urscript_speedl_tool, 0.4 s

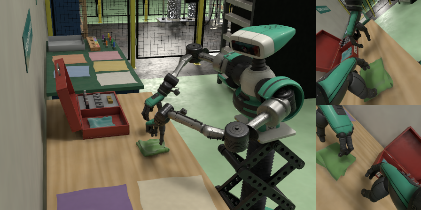R -6 862 1746, -1 100 1, -91 -1 -42, 38, tips 15 21 125, 24 73 126, 6 73 125, -10 41 66, -22 39 60. L 20 881 1570, 0 100 3, 40 3 -92, 66, tips 15 -8 125, 24 -87 125, 6 -91 125, -10 -41 66, -22 -39 60. Base. Camera 951, 1 41 91, 100 -2 0

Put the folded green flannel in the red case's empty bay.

speedl(in_tool([0.013, 0.014, -0.003, 0.00, 0.00, 0.02]), a=5) # right
rq_move(139) # right
set_thumb([0.000, 0.000, 0.000]) # right
set_index([0.000, 0.000, 0.000]) # right
set_middle([0.000, 0.000, 0.000]) # right
set_ring([0.000, 0.000, 0.000]) # right
set_little([0.000, 0.000, 0.000]) # right
speedl(in_tool([-0.028, 0.106, -0.064, -0.04, -0.02, -0.65]), a=5) # left
rq_move(165) # left
set_thumb([-0.001, -0.028, 0.001]) # left
set_index([0.000, 0.029, 0.001]) # left
set_middle([0.000, 0.036, 0.000]) # left
set_ring([0.000, 0.000, 0.000]) # left
set_little([0.000, 0.000, 0.000]) # left
set_base([0.000, 0.000, 0.000])
